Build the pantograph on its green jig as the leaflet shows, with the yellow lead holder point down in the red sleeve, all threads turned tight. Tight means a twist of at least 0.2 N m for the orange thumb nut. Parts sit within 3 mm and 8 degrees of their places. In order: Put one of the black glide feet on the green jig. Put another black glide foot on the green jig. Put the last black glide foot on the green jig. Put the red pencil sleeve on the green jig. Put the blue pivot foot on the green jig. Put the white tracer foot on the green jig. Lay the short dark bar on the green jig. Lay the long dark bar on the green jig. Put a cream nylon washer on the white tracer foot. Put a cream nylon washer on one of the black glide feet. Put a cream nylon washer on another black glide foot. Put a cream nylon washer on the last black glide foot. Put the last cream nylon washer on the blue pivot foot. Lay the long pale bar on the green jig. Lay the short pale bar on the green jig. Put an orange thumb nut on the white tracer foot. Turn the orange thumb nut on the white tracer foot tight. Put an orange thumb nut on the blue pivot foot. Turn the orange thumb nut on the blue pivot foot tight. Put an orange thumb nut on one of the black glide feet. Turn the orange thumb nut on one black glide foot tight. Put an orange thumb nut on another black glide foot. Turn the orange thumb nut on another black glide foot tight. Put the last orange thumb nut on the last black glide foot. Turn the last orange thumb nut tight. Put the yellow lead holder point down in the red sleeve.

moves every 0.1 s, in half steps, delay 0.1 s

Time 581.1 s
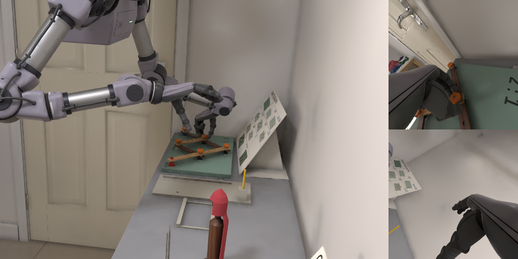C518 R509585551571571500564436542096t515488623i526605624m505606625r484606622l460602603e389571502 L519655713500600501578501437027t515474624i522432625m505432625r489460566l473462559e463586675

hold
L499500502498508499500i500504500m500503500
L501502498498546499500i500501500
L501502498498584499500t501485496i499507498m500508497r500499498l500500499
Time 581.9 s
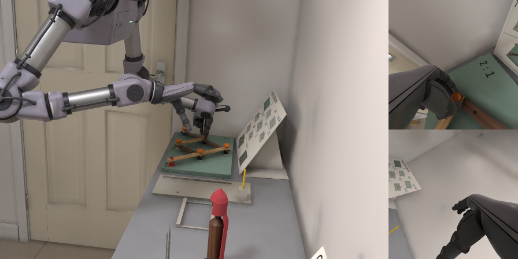C518 R509585551571571500564436542096t515488623i526605624m505606625r484606622l460602603e389571502 L519656712498600500510500400018t516469623i522436625m505437625r489460563l473462557e445589676

L498500499499610497500t501479493i499512496m500512495l500500498
L498500499499608497500t501482494i499510497m500510496r500500497l500500498
L497500501498606499500t501484495i499508498m500509497l500499498
L497500501496606498500t500487496i499507498m500508497r500499497l500499498
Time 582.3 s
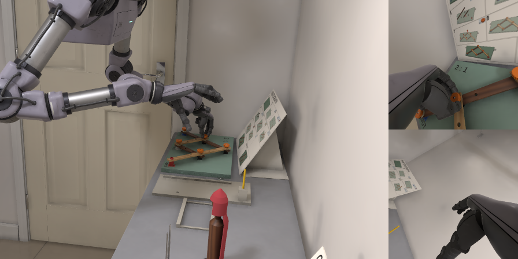C518 R509585551571571501564436542096t515488623i526605624m505606625r484606622l460602603e389571502 L518656712499600501435500424018t516469624i522436625m505437625r489460560l473462554e426584686

L497500501496600498500t500488496m500507497l500499498
L497500501496594498500t500489497i499507498r500499498l500499498
L499500502499566497500t500490497r500499498
L499498502499530497500t500488497r500499499l500499499
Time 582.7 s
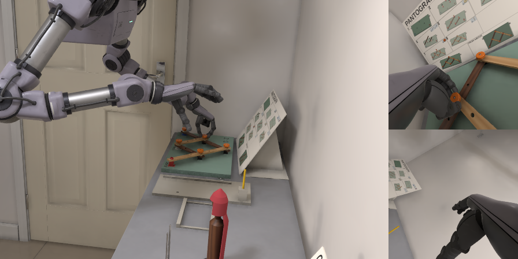C518 R509585551571571500564436542096t515488623i526605624m505606625r484606622l460602603e389571502 L518656713499600500401499483019t516470624i522436625m505437625r488459557l472461552e421574701

Lt500486496i499508498m500508497r500499499
Lt500485496
Lr500499500
L500500500
Lt500481494i499511497m500510496
L500500500499502502500t502468486i499518493m500517492r500500501
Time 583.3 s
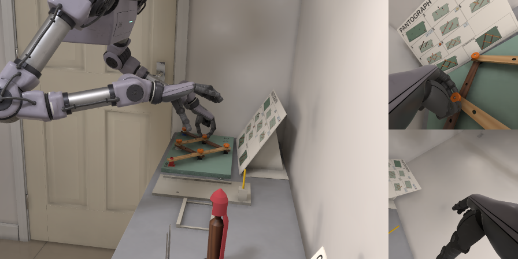C518 R509585551571571500564436542096t515488623i526605624m505606625r484606622l460602603e389571502 L518656712500600500401500490019t516470624i522436625m505437625r488457556l472460551e421572704

Lt504461480i498522491m500520489
Lm500521489
L499500502500506500500t504460479i498522491m500522489r500500499
L499500502500528500500t504461480
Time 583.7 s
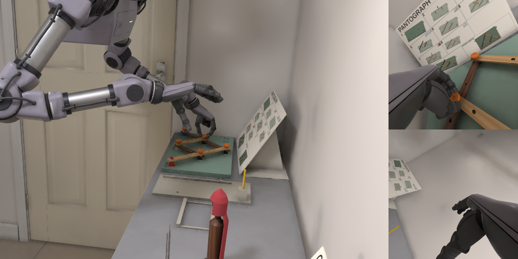C518 R509585551571571500564436542096t515488623i526605624m505606625r484606622l460602603e389571502 L518656712499600500400499491017t515469624i522437625m505437625r488457557l472460551e421572704

L499500502500550500500
L499500502498560499500
L499500502497560501500
L501500503499560502500
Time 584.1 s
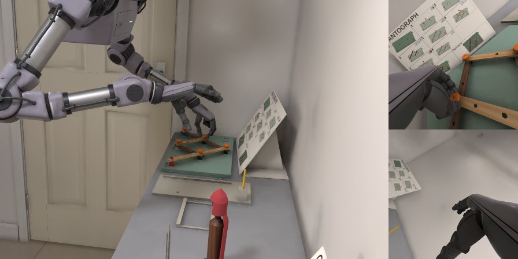C518 R509585551571571500564436542096t515488623i526605624m505606625r484606622l460602603e389571502 L518656712500600500402500520017t515469624i522437625m505437625r488457556l472460551e425567710

L501500503500560500500
L501500503498560499500
L501500503498562499500
L501500503498562499500
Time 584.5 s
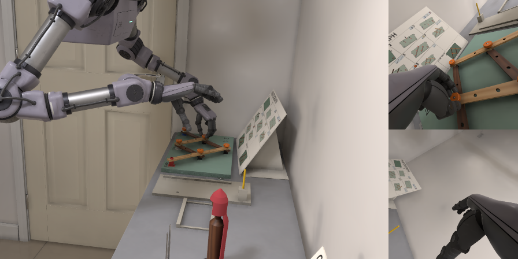C518 R509585551571571500564436542096t515488623i526605624m505606625r484606622l460602603e389571502 L518656713500600500420500559017t515469624i522437625m505437625r488457556l472460551e434563716

L501500503499560502500
L502500501499560502500
L502500501500556500500
L502500501500534500500
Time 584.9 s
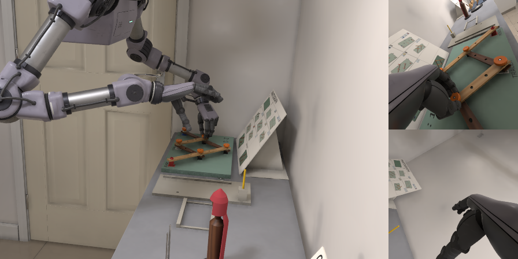C518 R509585551571571500564436542096t515488623i526605624m505606625r484606622l460602603e389571502 L518656713500600500452500588017t516469624i522437625m505438625r488457556l472460551e444565714

L500500500499514502500
hold
L500500500
L500500500500506500500
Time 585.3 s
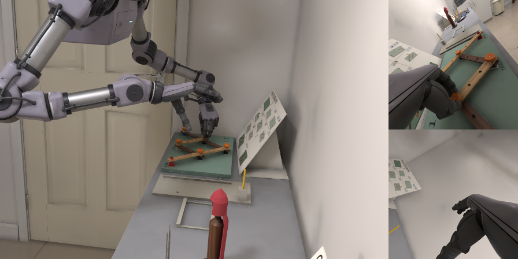C518 R509585551571571500564436542096t515488623i526605624m505606625r484606622l460602603e389571502 L518656713499600499466500594017t516469624i522437625m505438625r488457556l472460551e448567712

L500500500500528500500
L502500501500548500500
L502500501500558500500
L500500500500560500500
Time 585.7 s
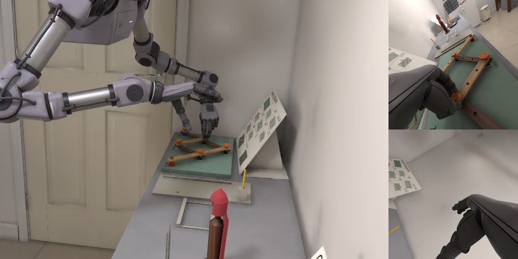C518 R509585551571571500564436542096t515488623i526605624m505606625r484606622l460602603e389571502 L518656713500600500483500599017t517469624i522437625m505438625r488457556l472460551e453569710

L500500500500560500500m500519490
L500500500500560500500
L498500499499560502500
L497500501501560503500t500461480
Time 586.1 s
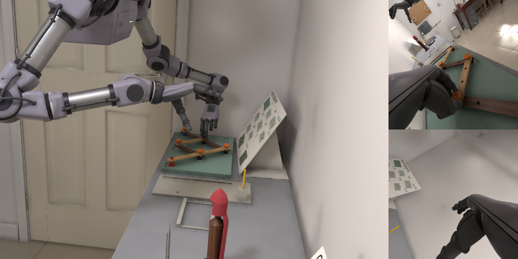C518 R509585551571571500564436542096t515488623i526605624m505606625r484606622l460602603e389571502 L519656713500600499525501597016t518469624i522436625m505439625r488457556l472460551e465572703

L497500501502558501500
L497500501500554500500
L497500501499534502500
Lt498461480m500518491
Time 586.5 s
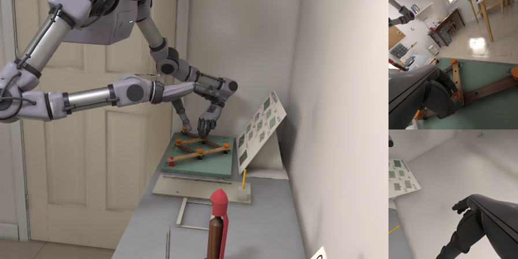C518 R509585551571571500564436542096t515488623i526605624m505606625r484606622l460602603e389571502 L519656713500600499562501578016t519468624i522436625m505439625r488457556l472460551e475573695

L497500501502504501500
L497500501500500500500
hold
hold
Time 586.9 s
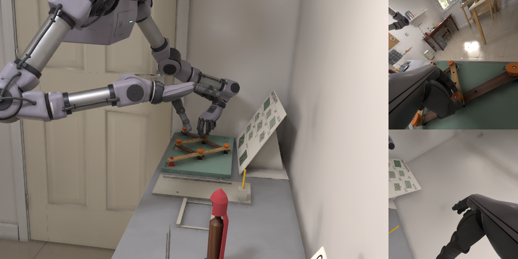C518 R509585551571571500564436542096t515488623i526605624m505606625r484606622l460602603e389571502 L519656713499600499566501575016t519469624i522436625m505439625r488457556l472460551e476573694

hold
Lt497461480
Lt498471488i499517494m500513494
Lt499491498i500505499m500504499
Lt501500500i500499500m500499500
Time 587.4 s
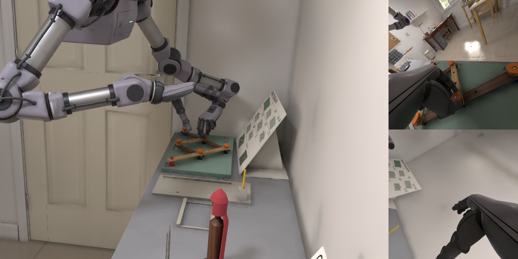C518 R509585551571571500564436542096t515488623i526605624m505606625r484606622l460602603e389571502 L519656713499600499566501575016t518469624i522436625m505439625r488457556l472460551e476573694

Lt500501500
Li500499500
Lt499500500m500499500
Lt499502500i500497500m500497500
